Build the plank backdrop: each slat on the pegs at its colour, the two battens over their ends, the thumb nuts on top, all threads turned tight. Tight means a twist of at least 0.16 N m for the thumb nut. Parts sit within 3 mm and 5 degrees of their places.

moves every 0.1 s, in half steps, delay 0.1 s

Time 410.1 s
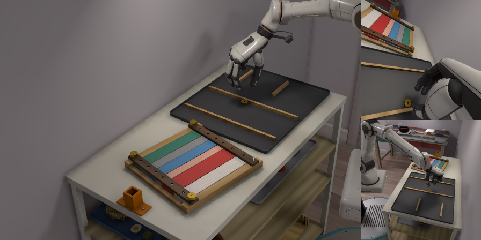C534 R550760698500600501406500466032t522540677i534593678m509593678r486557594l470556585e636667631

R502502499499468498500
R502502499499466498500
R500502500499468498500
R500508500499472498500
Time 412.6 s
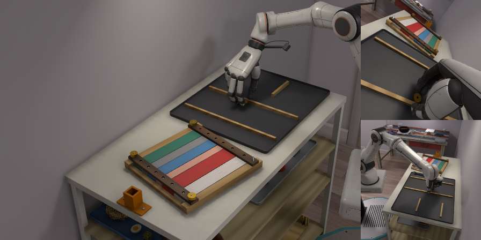C534 R550776698500600500427501431032t522540676i534593678m509593678r486557594l470556585e627677644

hold
hold
R500500496t500504499
Rt500503500i500496500m500496500
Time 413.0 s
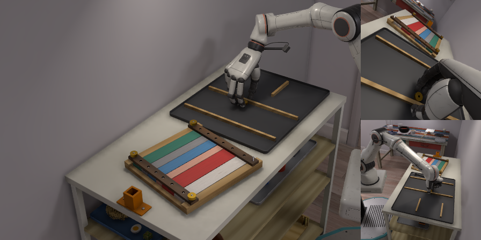C534 R550778698501600500428501431035t521537677i534593678m509593678r486557594l470556585e626677645

Rt501502500i500495500m500495500
Ri500494500m500495500
Ri500494500m500495500
Ri500494500m500495500
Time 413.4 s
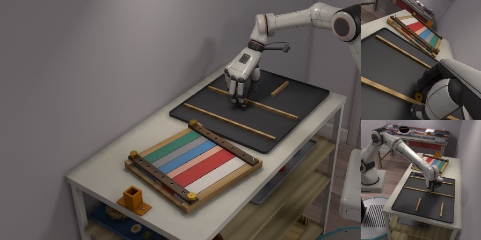C534 R550778698501600500428501431029t521537677i534587678m509588678r486557594l470556585e626677645

Rt500504499i499498499m500499499
Rt501510498i499497499m500498499r500500498l500500498
Rt501516497i499495498m500496498r500500496l500500496
Rt502518496i499493498m500494498r500500496l501500496
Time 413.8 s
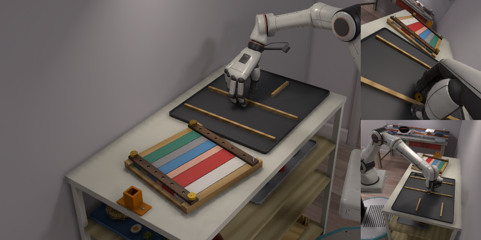C534 R550778698501600500428501431027t521538677i534586678m509587678r486557593l470556583e626677645

Rt501517496m500493497r500500496l501501496
Rt501517496i498492498m500492497r500500496l501501496
Rr500501496
Rr500501496l500501497
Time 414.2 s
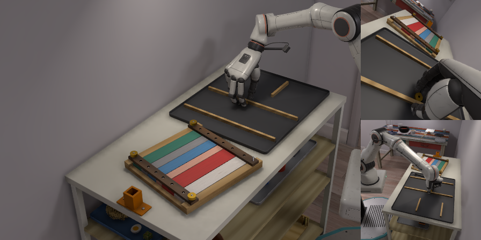C534 R550778698501600500428500431025t521540677i534585678m509587678r486557587l470557578e626677645

Rr500501496l500501497
R502494499
R502474499r499501497l500501497
R501450493i499492497r499501497
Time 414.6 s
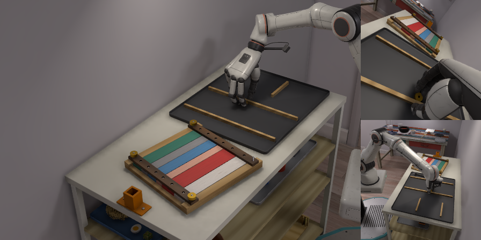C534 R550777698501600500428500431025t521540677i534585679m509586678r486558583l470558575e626677645

R501430482r500502498l500501498
R502432467500498500500t501505499i500496499m500497499r500502499l500501499
R499450451500492500500m500498500r500502499
R498472436500482500500t499491504i501504503m500502503r500498514l501496512
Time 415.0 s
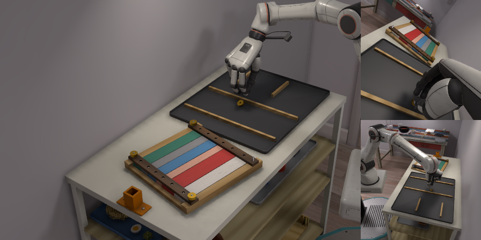C534 R550763693500600501429500430000t523557673i533576676m509578675r486560580l469559572e629673640

R497486419499474498500t499494504i501502503m500500503r500497514
R498492427499476498500t499498503i501499502m500498502
R500498463t500505500i500494499m500495500
R503500490497496499500t500507500i500495499m500495500
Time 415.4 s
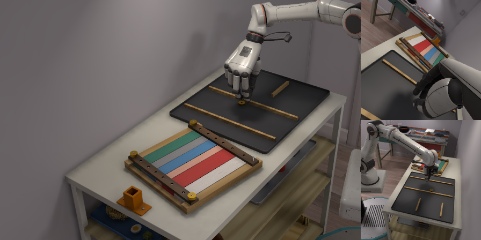C534 R549761678500600502441501419004t522552677i534577679m509577678r486557594l470555584e630669632

R503500501t500506500
R501498502498500501500t500505500
R502498499t500505498i499497499m500497498r500500499l500500499
Rt501510496i498495498m500495497r500500496l501501497
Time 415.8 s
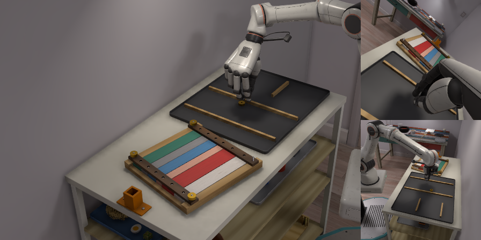C534 R549761678500600500442500419000t522558677i534574678m509574678r486557594l470555584e630669632

Rt501513495i498493498m499493497r500500496l501501496
Rt500507498i499496499m500497499r500500497
R501498502500506500500t500503499i500500499m500501500
R502498504500512500500t500492500i502512502m500511501r500500502l501500502
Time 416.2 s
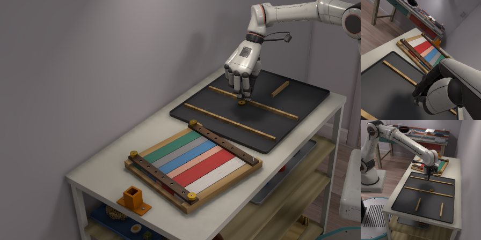C534 R549761678500600500441500419000t521559676i533572678m509572677r486557590l470556580e630669632

R501498508500520500500t500483500i501515501m500519501r500500503l500500503
R500498511501528502500t500481501i500517501m500518501r500500503
R500496511501532502500i499511499m500510500r500500502l500499502
R501496513501532502500
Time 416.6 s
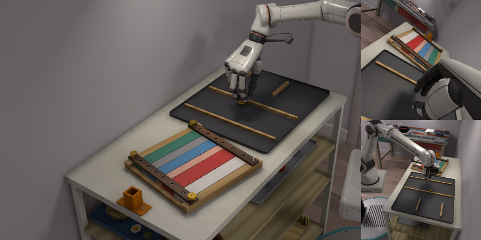C534 R549761680500600500428500431027t521542677i534590679m509592678r486557593l470556583e632667631

R499498513501534502500
R499498513500536500500
R499498513502534499500
R499498513503534501500
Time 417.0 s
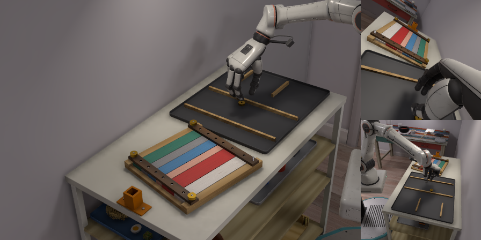C534 R549761683501600499412500452032t522540677i534593678m509593678r486557593l470555584e636665627

R501498513503534501500
R501498513501534502500
R500498511501534502500
R498498512503536501500
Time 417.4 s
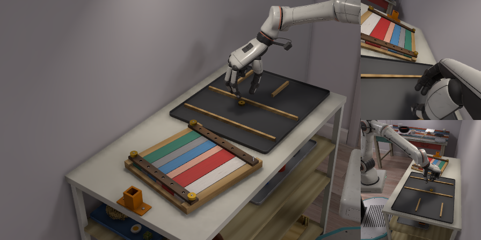C534 R548761687501600499403500477032t522540677i534593678m509593678r486557593l470555584e640663623

R498498512503536501500
R500500511503534501500
R500500511503534501500
R500500511502534499500
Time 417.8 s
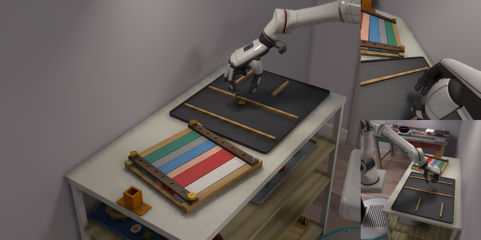C534 R548761690500600499400500505032t522540677i534593678m509593678r486557593l470555584e643661619

R500500511502534499500
R499500509502534499500
R499500509503534501500
R500502511503532501500
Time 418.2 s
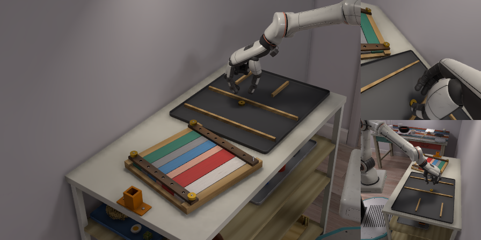C534 R548761692501600499405501531032t522540677i534593678m509593678r486557593l470555584e645660615

R498518512502522499500
R498540516
R499548513
R500538506
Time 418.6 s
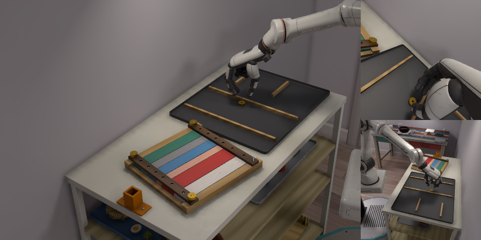C534 R547767695501600500410501543032t522540677i534593678m509593678r486557593l470555584e644660615

R502522499
hold
hold
hold
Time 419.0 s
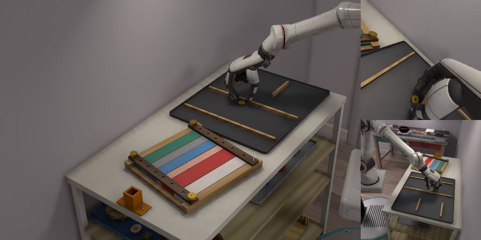C534 R547772696501600500410501543032t522540677i534593678m509593678r486557593l470555584e642661617

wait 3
R501498502
hold
hold
R502512499501502502500
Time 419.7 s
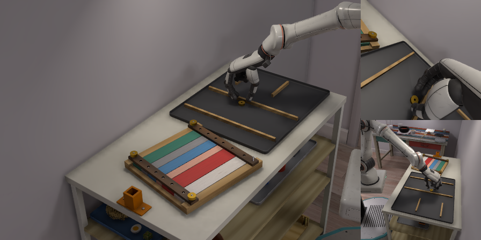C534 R547772696501600500410500543032t522540677i534593678m509593678r486557593l470555584e642661617

R504526498
R503530497
R502522499
R502512499
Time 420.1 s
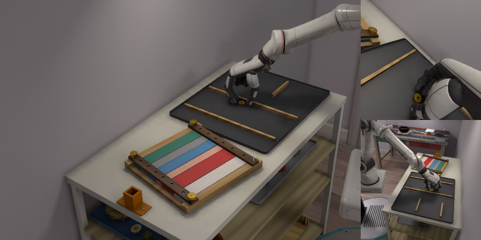C534 R547777696500600500410500544032t522540677i534593678m509593678r486557593l470555584e641662619

hold
hold
Rt499506500i500495500m500495500
hold
Rt500506500i500495500m500495500
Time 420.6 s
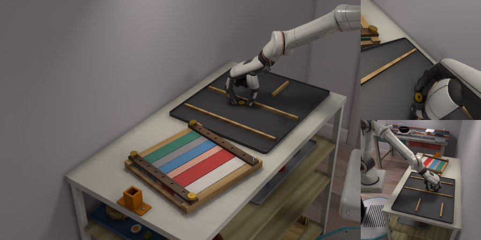C534 R548777696500600500410500544028t522541677i534591678m509590678r486557593l470555584e640662619

R499502498t500506500i500495500m500495500
Rt500506500i500495500m500495500
Rt500507500i500495500m500494500
Rt500505498i500499499m500498499
